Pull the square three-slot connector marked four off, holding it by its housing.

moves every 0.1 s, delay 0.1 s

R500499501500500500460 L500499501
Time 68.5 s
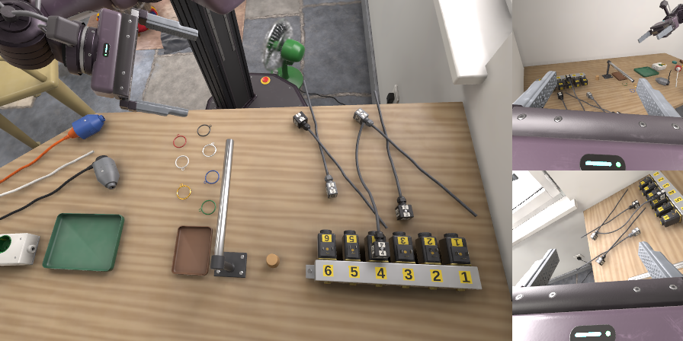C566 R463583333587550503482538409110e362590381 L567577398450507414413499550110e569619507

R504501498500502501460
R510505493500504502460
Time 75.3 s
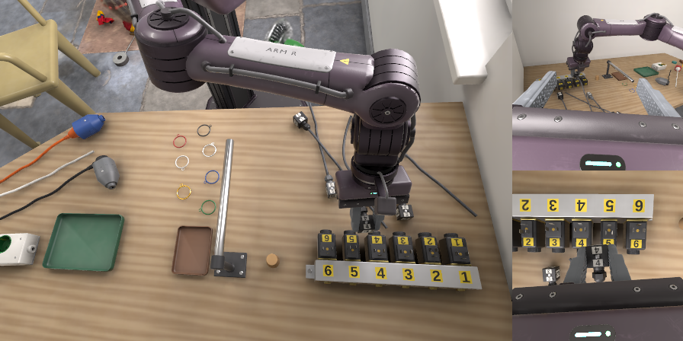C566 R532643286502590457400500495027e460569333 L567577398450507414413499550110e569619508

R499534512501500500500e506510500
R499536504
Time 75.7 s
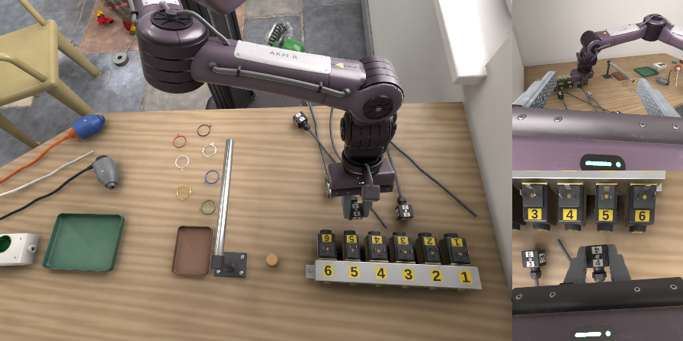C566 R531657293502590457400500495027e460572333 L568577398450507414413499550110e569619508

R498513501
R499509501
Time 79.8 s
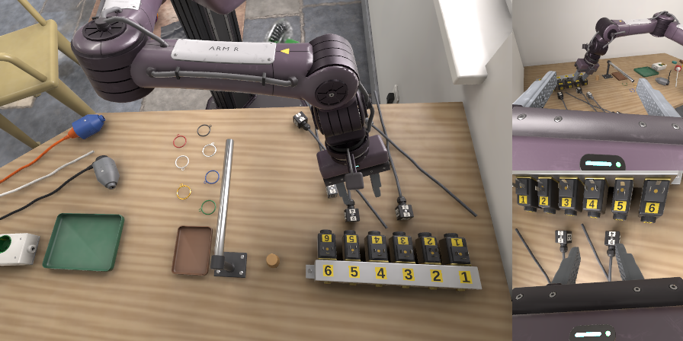C566 R533643299526590467404523485048e442568329 L567577398450507414413499550110e569619508

done
